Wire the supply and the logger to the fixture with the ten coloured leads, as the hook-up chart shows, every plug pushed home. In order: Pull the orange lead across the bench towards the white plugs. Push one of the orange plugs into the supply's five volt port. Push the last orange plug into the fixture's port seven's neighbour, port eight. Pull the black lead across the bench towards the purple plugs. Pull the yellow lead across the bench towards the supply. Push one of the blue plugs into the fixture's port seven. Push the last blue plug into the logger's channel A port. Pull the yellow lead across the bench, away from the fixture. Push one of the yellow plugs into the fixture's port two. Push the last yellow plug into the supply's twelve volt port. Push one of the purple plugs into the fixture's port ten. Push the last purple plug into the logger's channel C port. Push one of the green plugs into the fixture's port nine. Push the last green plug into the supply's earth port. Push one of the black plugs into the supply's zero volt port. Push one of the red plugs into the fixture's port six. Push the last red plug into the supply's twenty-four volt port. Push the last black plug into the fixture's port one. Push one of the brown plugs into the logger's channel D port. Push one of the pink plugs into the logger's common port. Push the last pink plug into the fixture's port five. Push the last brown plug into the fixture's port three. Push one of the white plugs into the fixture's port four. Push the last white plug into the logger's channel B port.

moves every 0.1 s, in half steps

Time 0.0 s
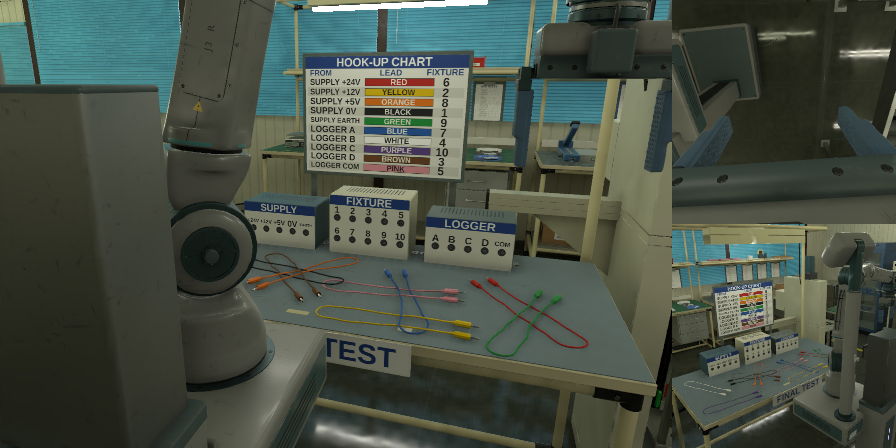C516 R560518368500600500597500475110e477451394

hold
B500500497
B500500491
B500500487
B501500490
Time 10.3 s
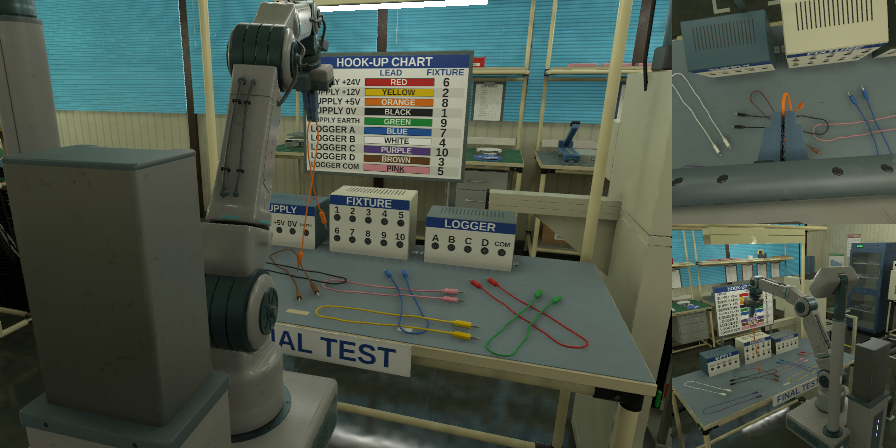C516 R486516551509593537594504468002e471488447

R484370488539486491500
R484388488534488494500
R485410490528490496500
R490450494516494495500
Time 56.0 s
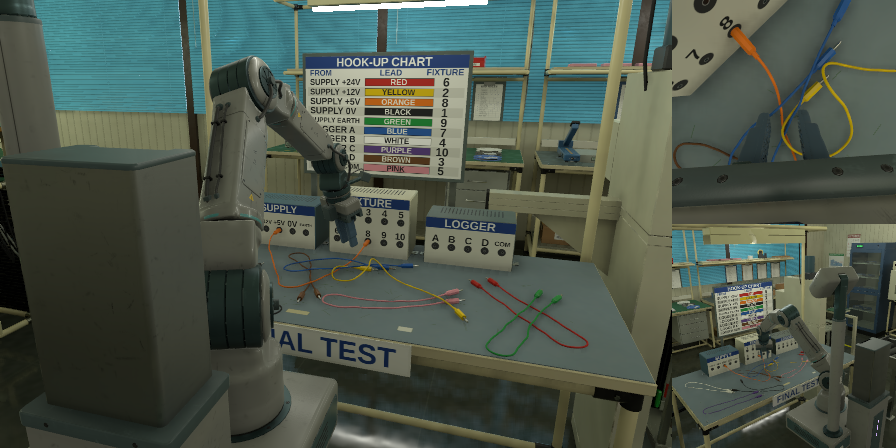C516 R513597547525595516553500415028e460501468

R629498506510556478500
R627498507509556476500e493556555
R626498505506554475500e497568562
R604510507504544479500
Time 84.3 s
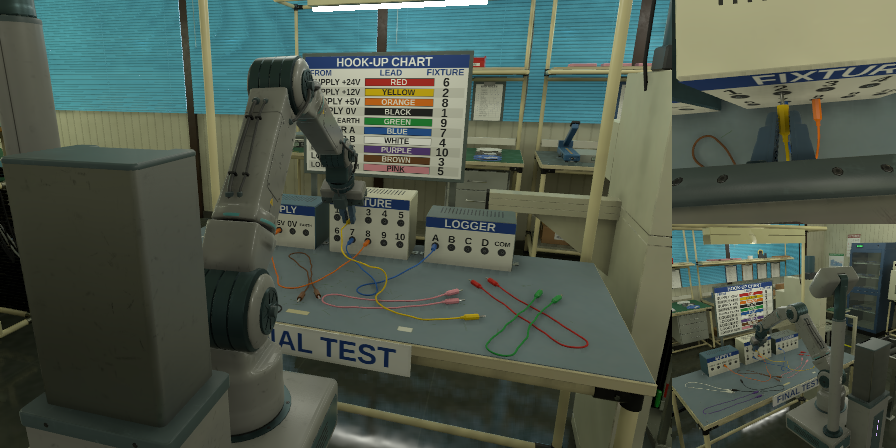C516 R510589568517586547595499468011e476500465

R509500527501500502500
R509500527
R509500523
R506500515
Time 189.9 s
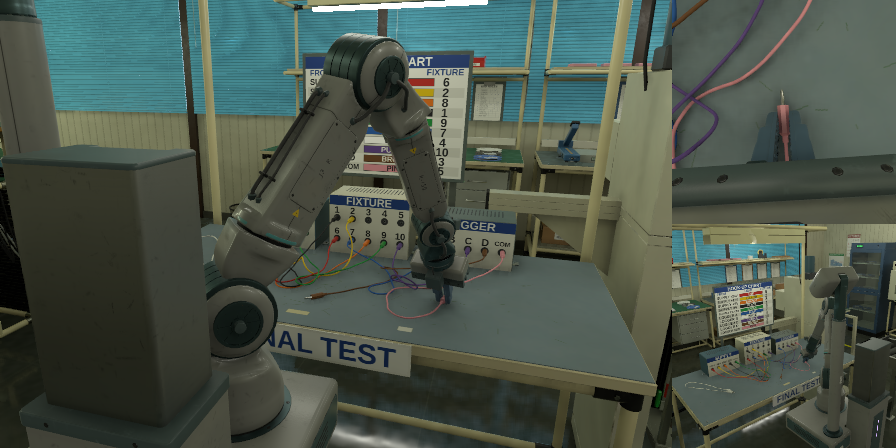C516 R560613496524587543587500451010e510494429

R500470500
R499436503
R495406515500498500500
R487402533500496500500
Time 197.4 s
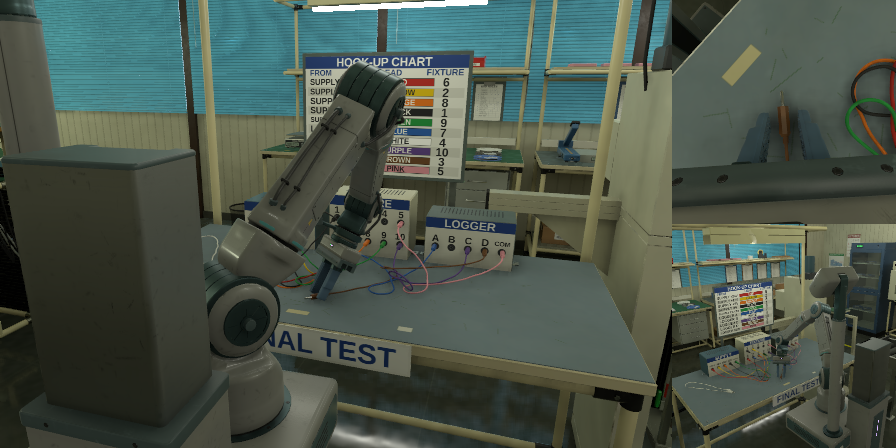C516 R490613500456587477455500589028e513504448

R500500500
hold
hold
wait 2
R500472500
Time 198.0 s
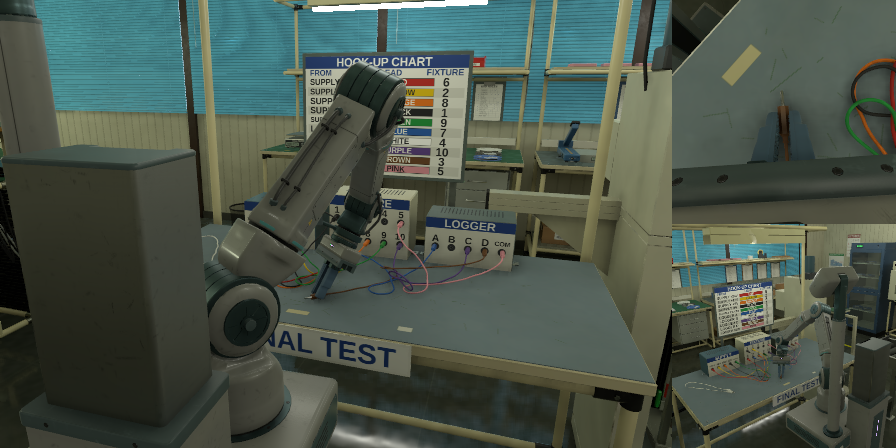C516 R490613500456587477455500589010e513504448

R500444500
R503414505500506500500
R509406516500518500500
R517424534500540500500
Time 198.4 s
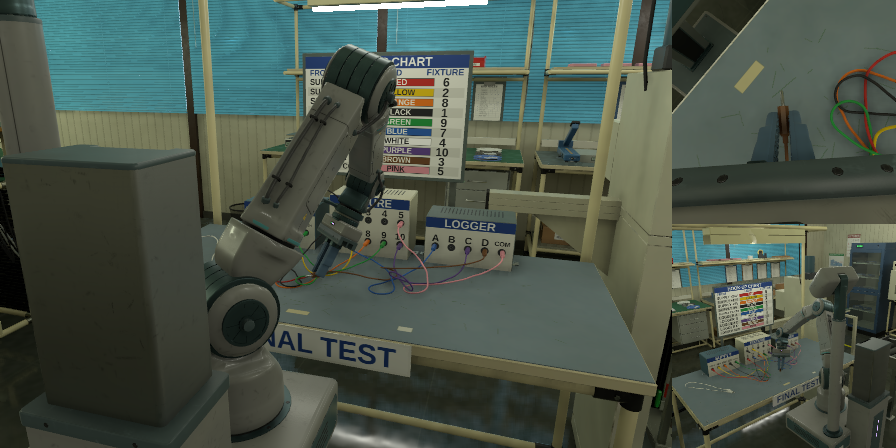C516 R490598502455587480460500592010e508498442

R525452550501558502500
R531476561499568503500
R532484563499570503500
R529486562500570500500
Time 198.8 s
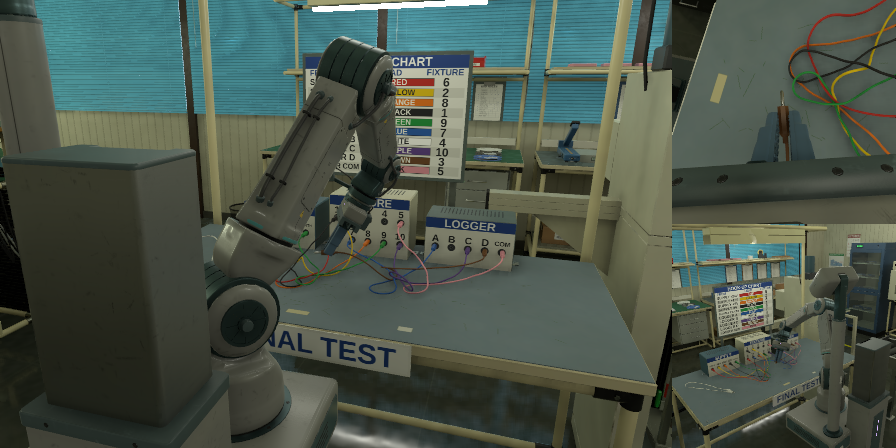C516 R496591513450587501503500600010e506496439

R531486561500570500500
R531486561502572499500
R531488561500572500500
R529488562500570500500
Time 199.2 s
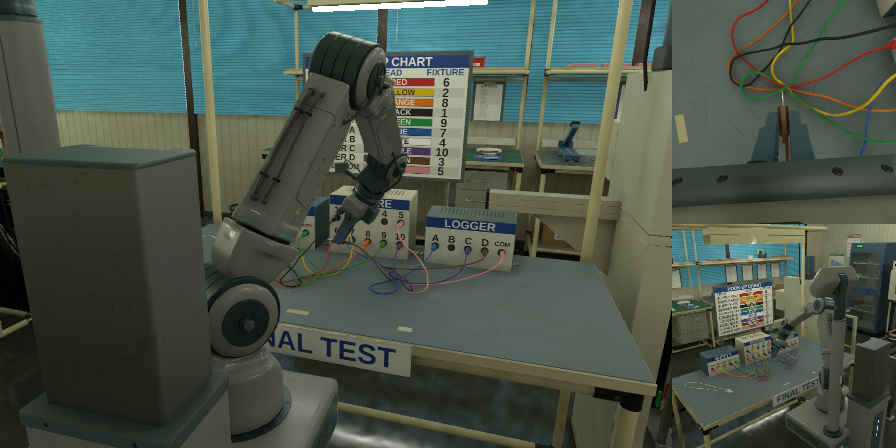C516 R502588526457587525552501586010e503494439

R529486562500570500500
R529486562500570500500
R529486562502570499500
R530486564502570499500
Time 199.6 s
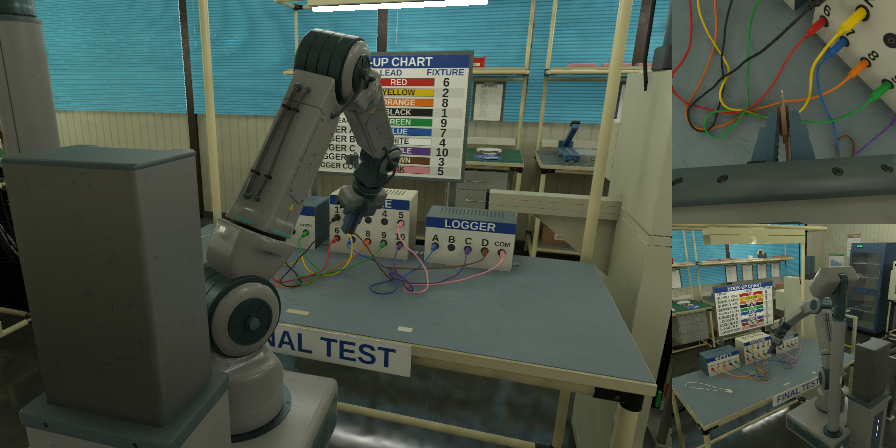C516 R508586538475587543586500550010e497492441

R531486561500570500500
R529488562500570500500
R529490562499570498500
R529496562499570498500
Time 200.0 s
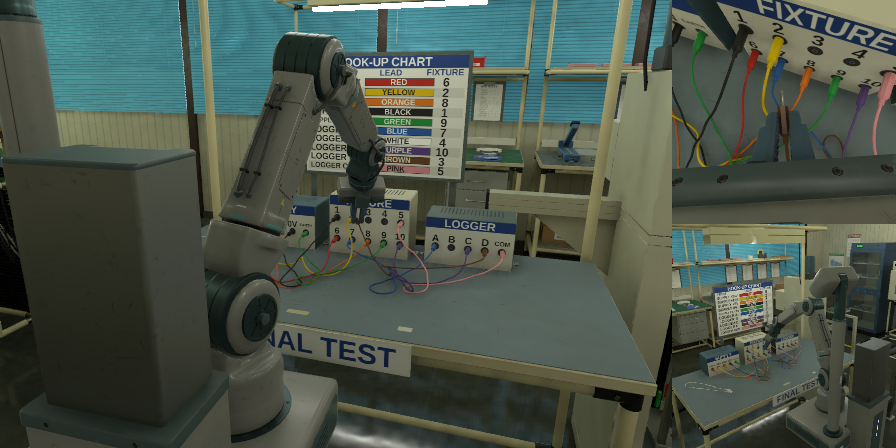C516 R515583551498587549600500503010e488492449

R527506558500566500500
R521526543500546500500
R512540525500522500500
R505530509
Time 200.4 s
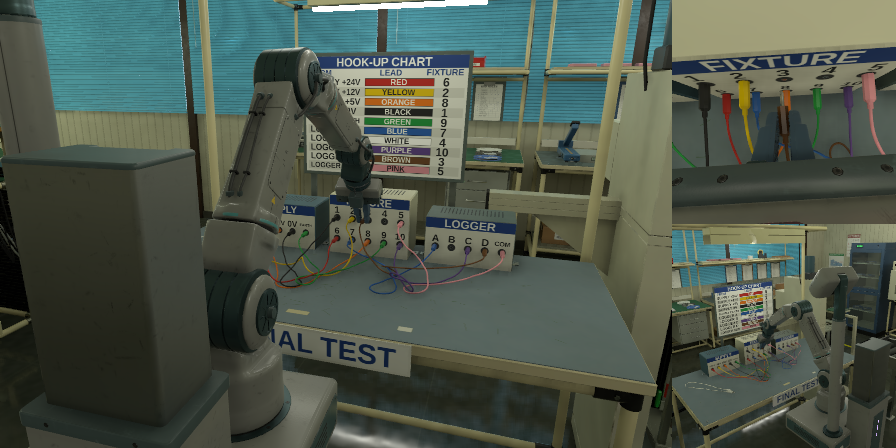C516 R519587560515587547595500470010e480497460

R501512502
hold
hold
R502500503500502500500
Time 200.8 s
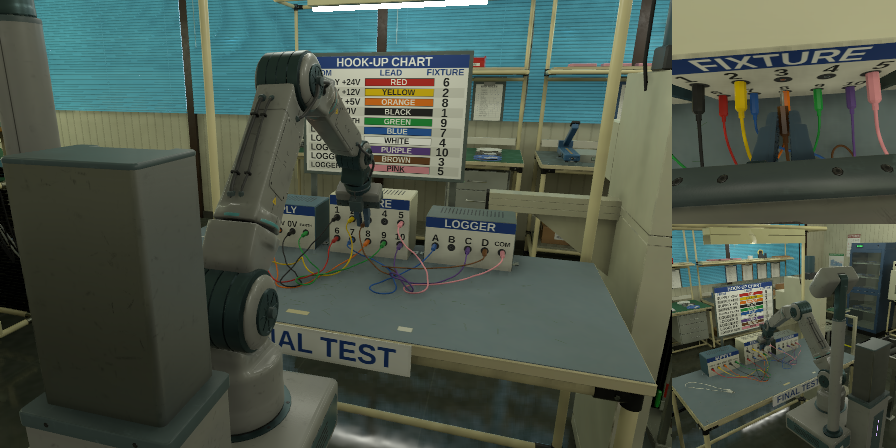C516 R519589561515587547595500470010e480498461

R505498509500504500500
R507498517500504500500
R509500520
R509500523
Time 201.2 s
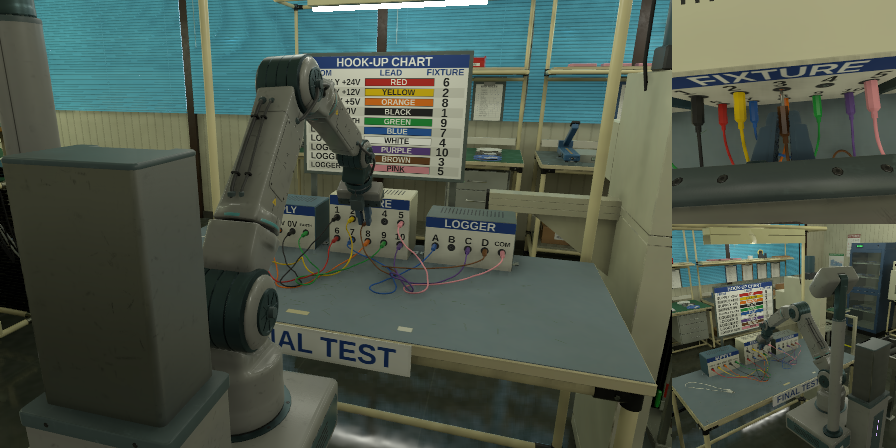C516 R521588564516587547595500468010e480500463

R508502525
R509500532
R511500535
R510500529
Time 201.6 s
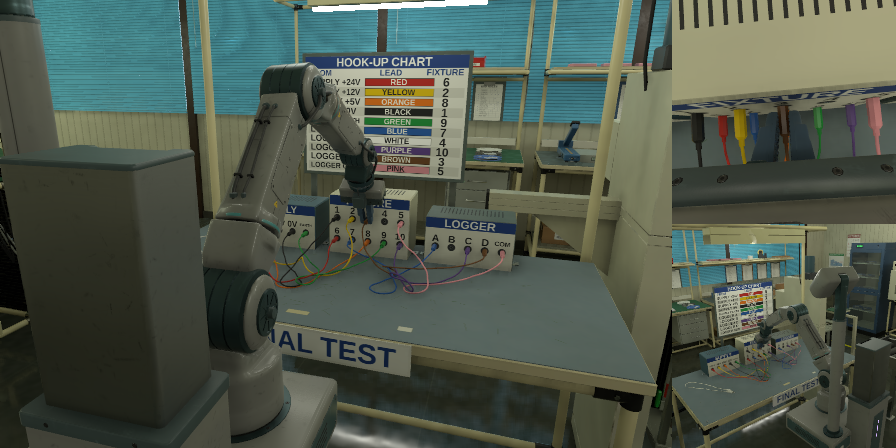C516 R522588567515588545595500468010e481503467

R508500521
R502500508
R498500497
R497500495
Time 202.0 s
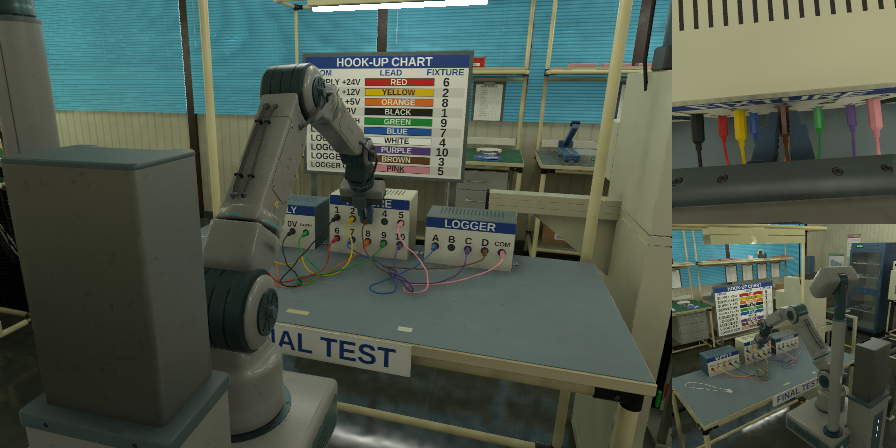C516 R522589567516587546595500468010e481502466

hold
hold
R498498497500500500518
hold
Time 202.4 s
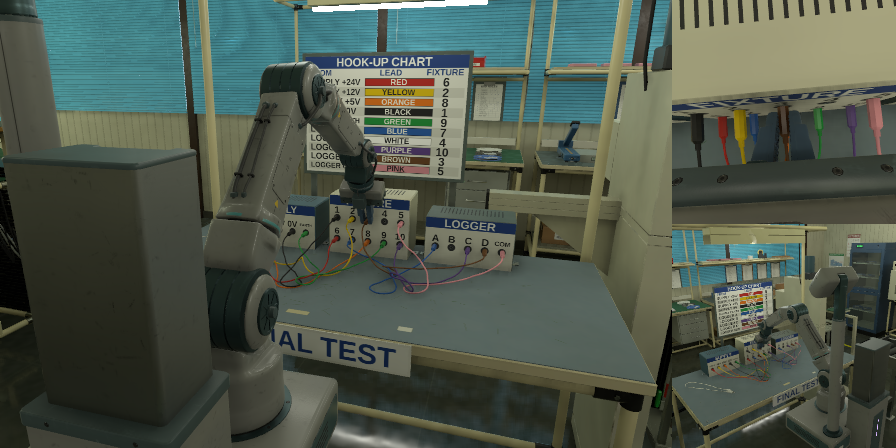C516 R522589567516587547595500468019e481502466

hold
hold
R501498497
R495480484
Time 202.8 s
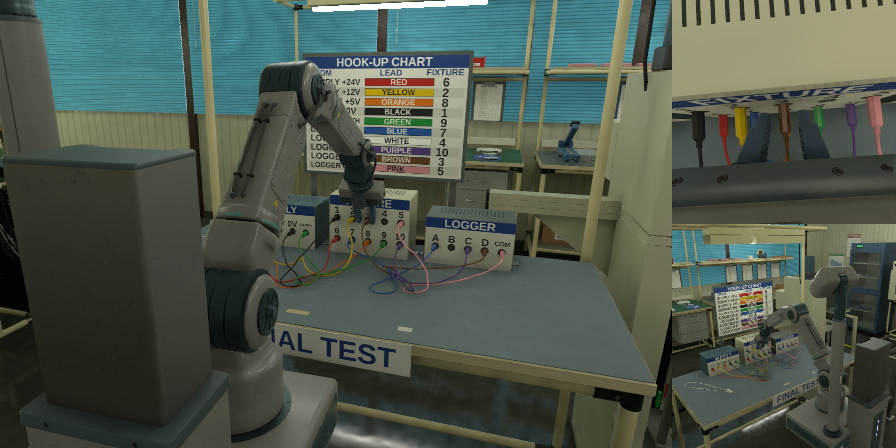C516 R522588567516587547595500468028e481502466

R486460469500494500500
R463456461500474500500
R445470460498452501500
R434492469498436501500
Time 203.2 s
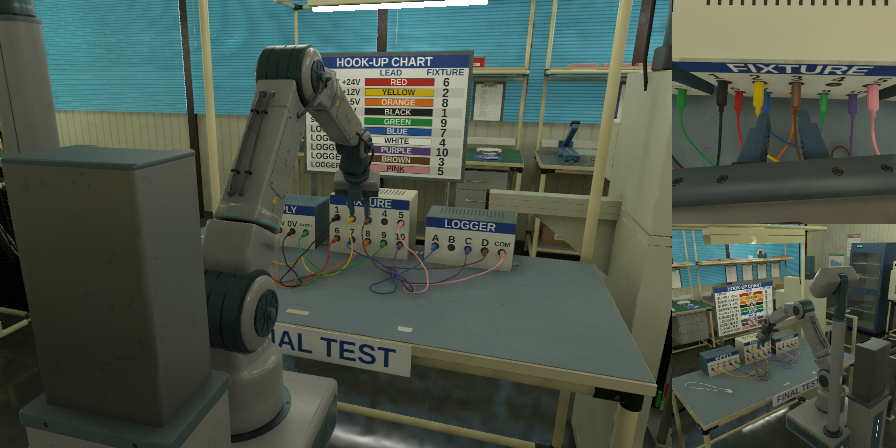C516 R515581560508587549599500484028e482495456

R430504478500428500500
R430512483500426500500
R430512483497424499500
R428512484497424499500
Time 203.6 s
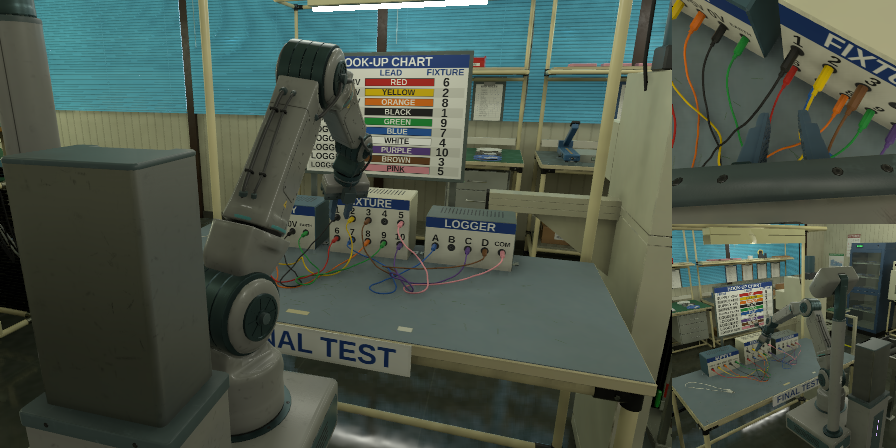C516 R500583556483588545594500535028e491495452

R428512484500426500500e526518513
R430512483500426500500
R428512484500426500500
R428512484499426498500
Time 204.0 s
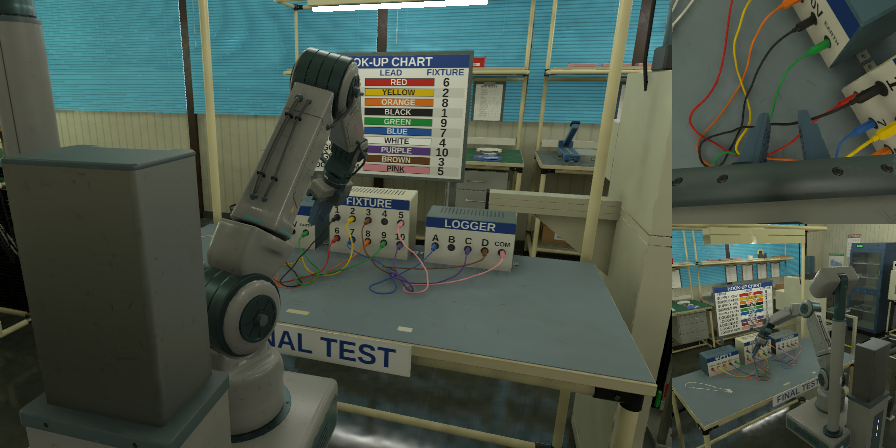C516 R486585552463588530563500578028e496499455

R430514483499426498500
R430512483499426498500
R430512483500426500500
R428512484500426500500
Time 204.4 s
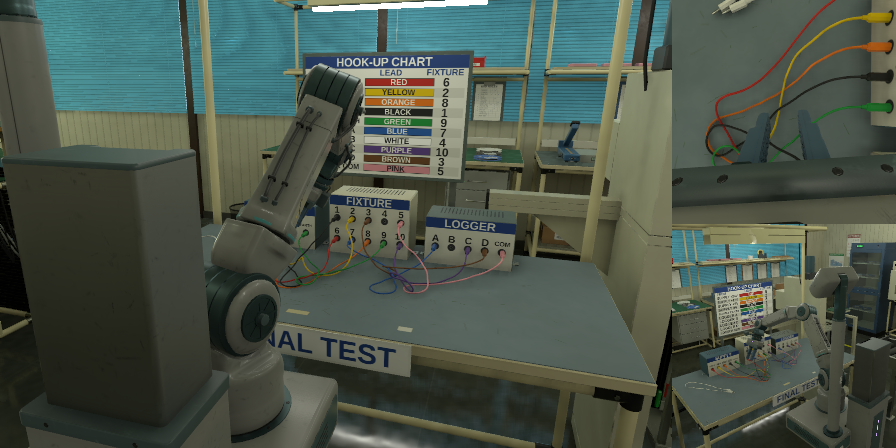C516 R471588549454588507514500599028e497506463

R428512484499426498500
R428512484499426498500
R429512481500426500500
R429512481502426499500
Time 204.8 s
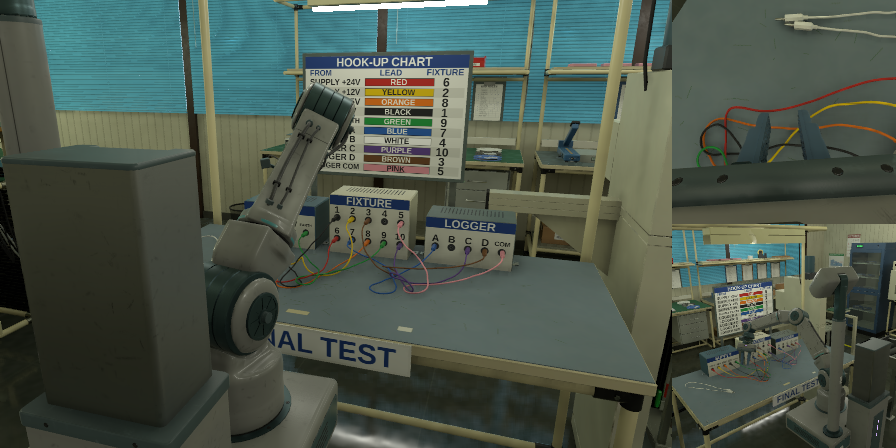C516 R456590546457589482462500592028e493513473

R430514483502428499500
R428514484501428497500
R427512482500426500500
R427512482502426499500
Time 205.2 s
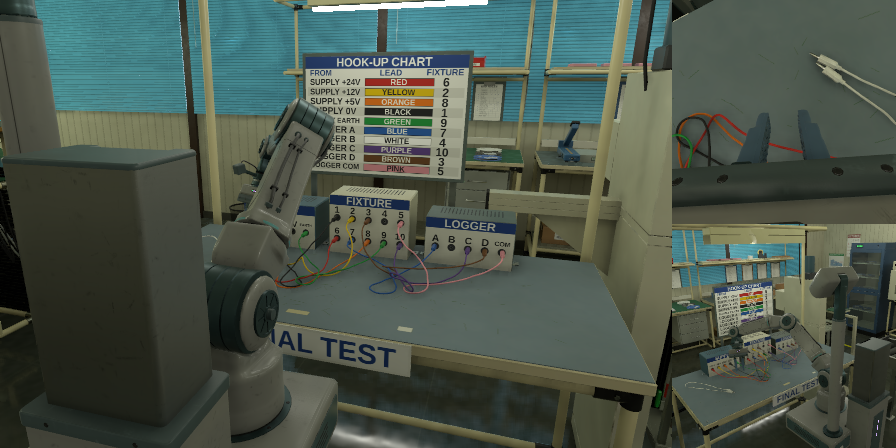C516 R442593542472589464420500561028e483520482

R429512481502426499500
R430512483502426499500
R430512483502426499500
R430512483502428499500
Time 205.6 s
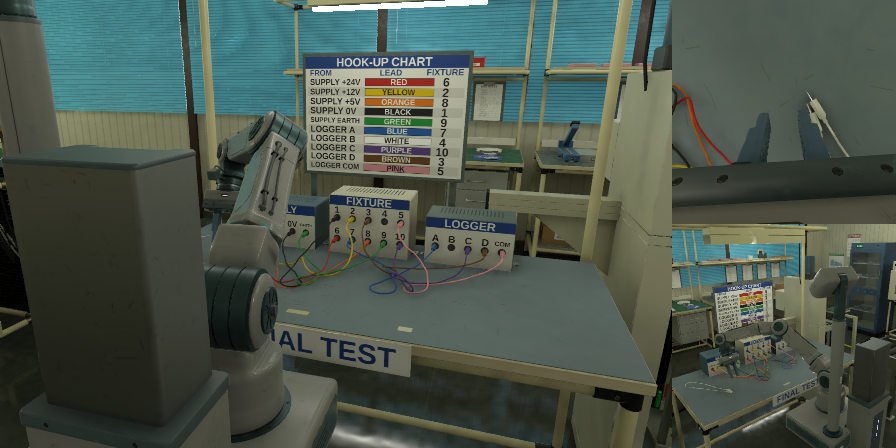C516 R427595539495590456401500511028e469526488

R432516482502430499500
R446530487500446500500
R464540491501464502500
R486530496501482502500
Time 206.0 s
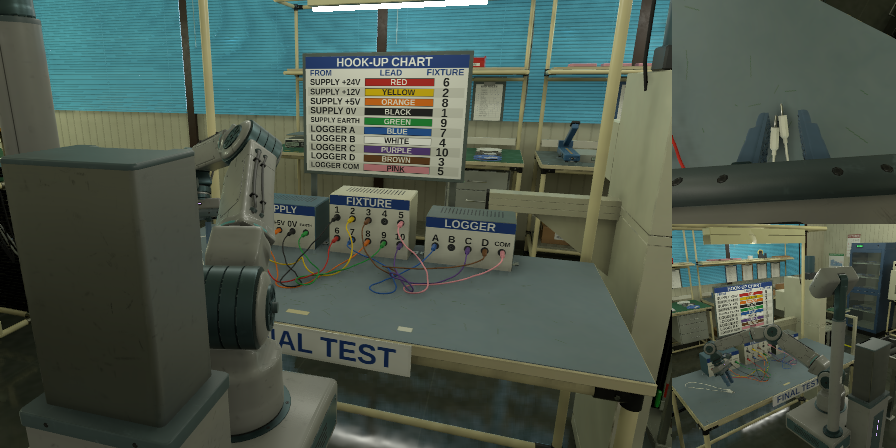C516 R416601536512590457404500472028e458531491

hold
hold
hold
R510516485505502501495
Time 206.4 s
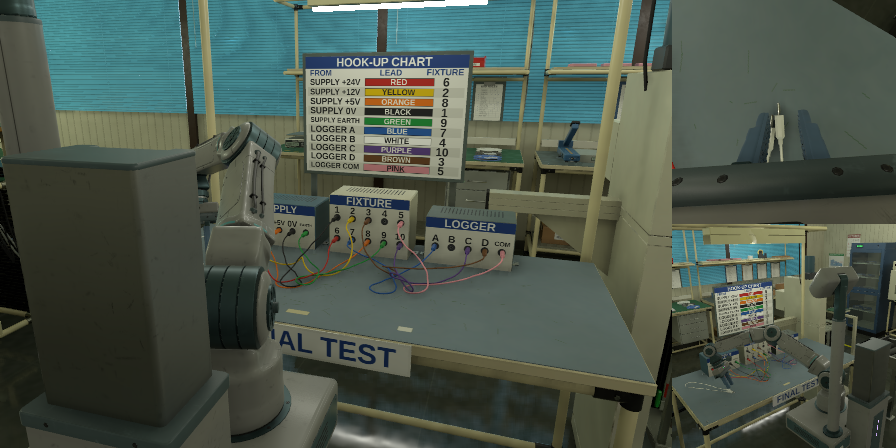C516 R415603536513590459405500469028e458531491

R520534470511504503494
R521544472511504503500
R513546486506502503500
R501538509503500501500
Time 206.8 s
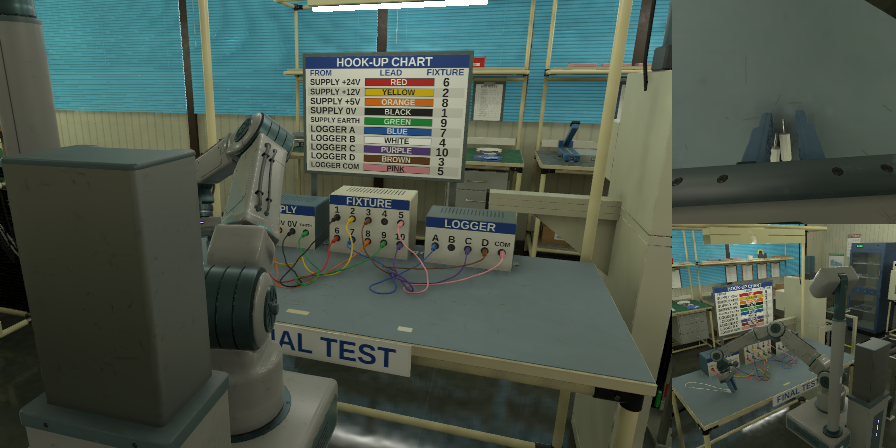C516 R419612531511593464404500471022e464527489

R495522526
R487508538
R487502538
R494500525
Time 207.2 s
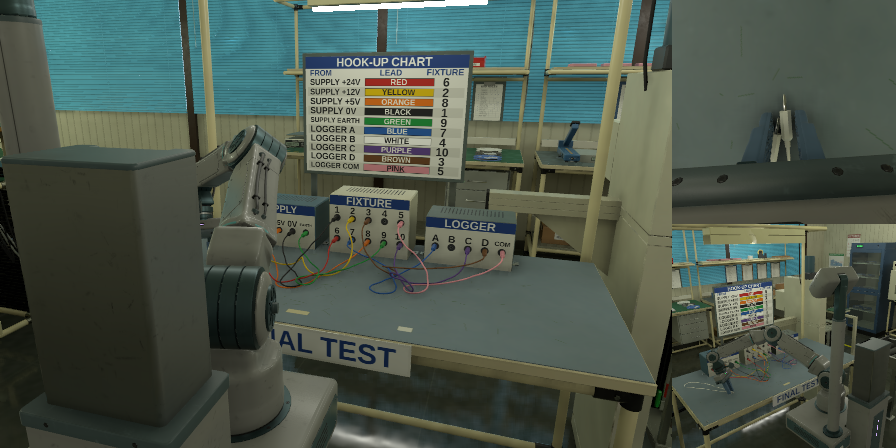C516 R417613539511593464404500471022e460533492

hold
hold
R500500500500500500478
hold
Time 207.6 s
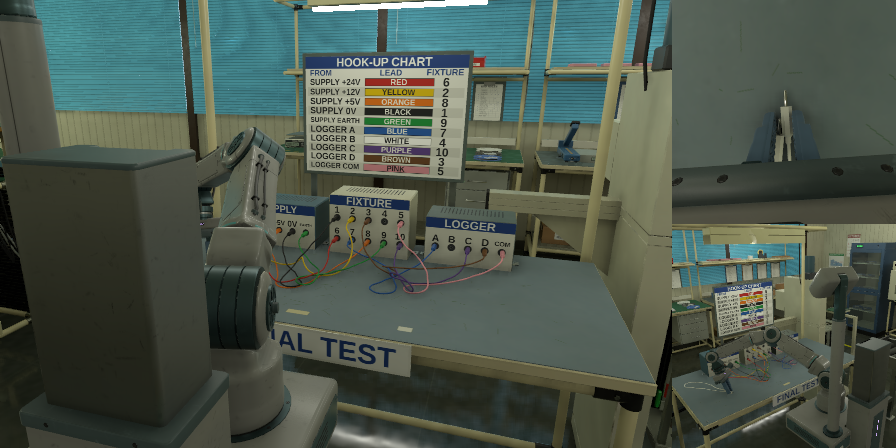C516 R416613539511593464404500471015e459534492

hold
hold
hold
hold
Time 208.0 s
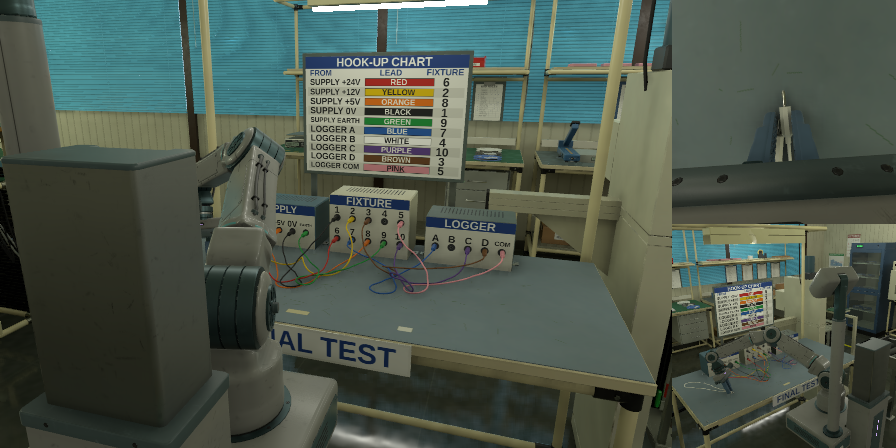C516 R416613539511593464404500471015e459534492

hold
hold
hold
hold
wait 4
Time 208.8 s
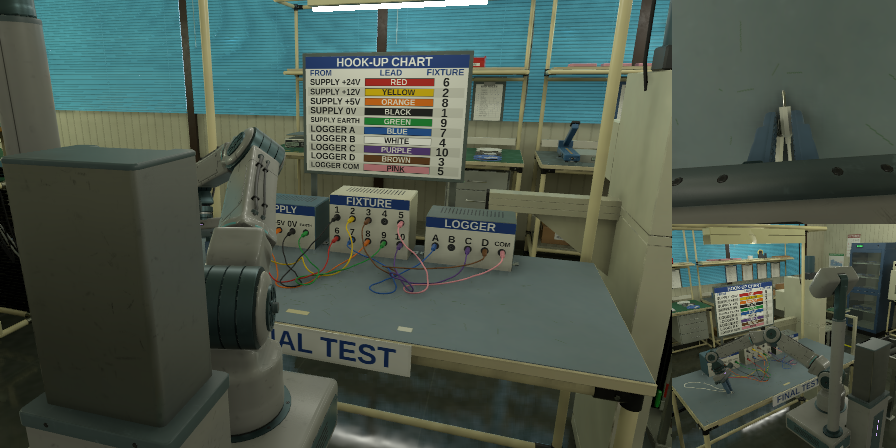C516 R416613539511593464404500471015e459534492

hold
hold
hold
hold
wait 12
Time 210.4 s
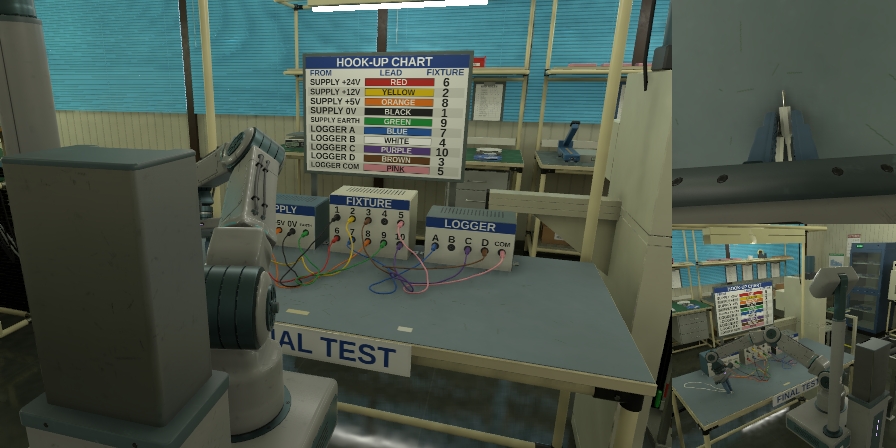C516 R416613539511593464404500471014e459534492

hold
hold
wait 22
R500500500500500500514
hold
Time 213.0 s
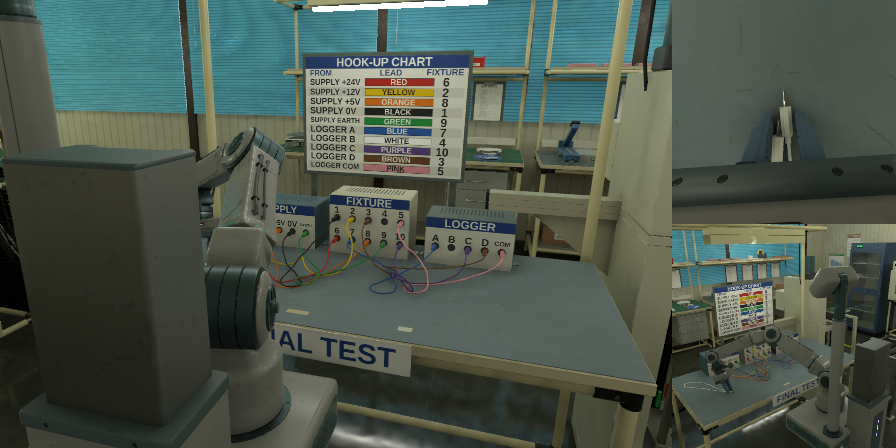C516 R416613539511593464404500471028e459534492

hold
hold
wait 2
R500482500
R500462500
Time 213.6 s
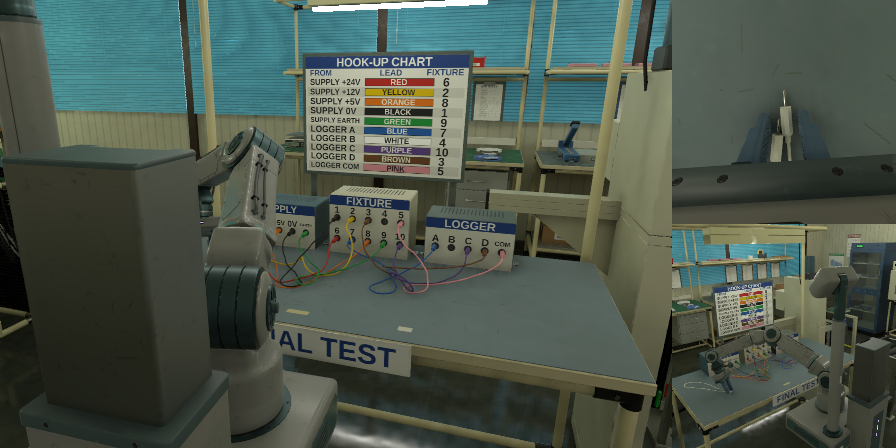C516 R416611539511593464404500471028e459534492

R500438500
R500434500
hold
R500494500500498500500
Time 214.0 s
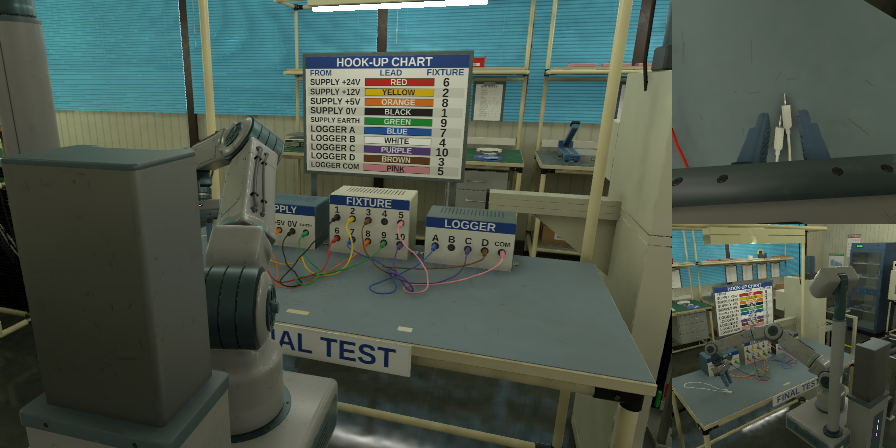C516 R416601539511593464404500471028e459529490

hold
hold
hold
hold
R504516484500502500495
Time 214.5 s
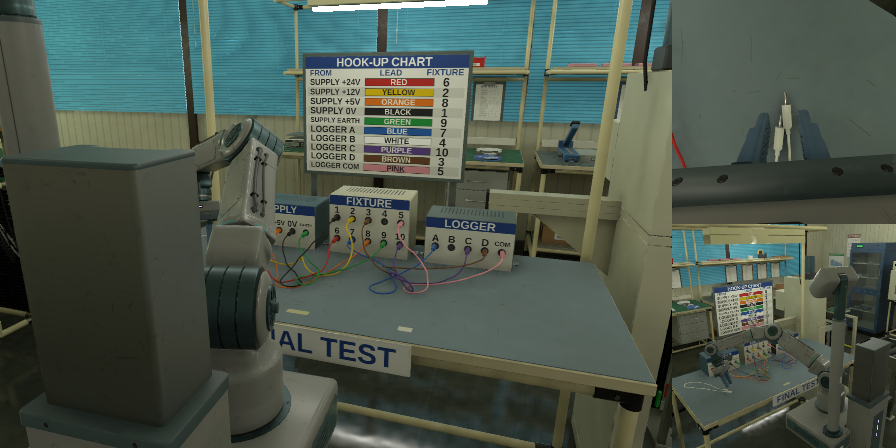C516 R416602539511593464405500470028e459529490

R509530467500502500494
R508540465
R503540477
R499538498
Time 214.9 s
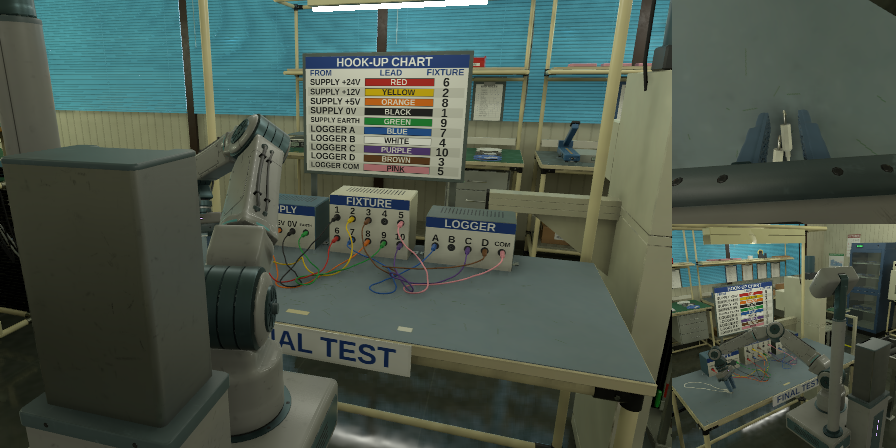C516 R418610534511593464404500471028e463528489

R497528515
R493516527
R490506531
R492500523
